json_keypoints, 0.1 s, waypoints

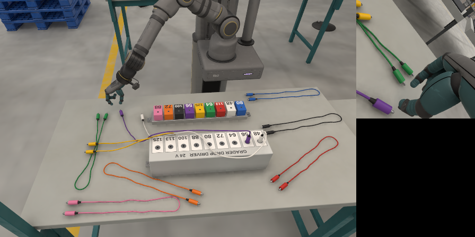R 319 -507 70, 0 -2 -100, 14 -99 2, 14, tips 13 21 104, 13 58 105, 5 37 62. Base. Camera 1087 -281 748, -69 4 -72, 7 100 -1
{"arm": {"points": [319.2, -504.4, 190.4, 316.9, -490.5, 70.0, 321.6, -524.1, 70.9], "thumb": [12.9, 20.9, 104.4], "index": [12.7, 58.1, 105.2], "middle": [5.2, 36.7, 62.1]}, "base": [0.0, 0.0, 0.000]}

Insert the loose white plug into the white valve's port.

{"arm": {"points": [320.9, -501.0, 206.9, 318.8, -487.8, 86.6, 322.9, -520.5, 87.4], "thumb": [13.5, 21.6, 104.6], "index": [12.5, 58.0, 105.2], "middle": [5.1, 36.8, 62.3]}}
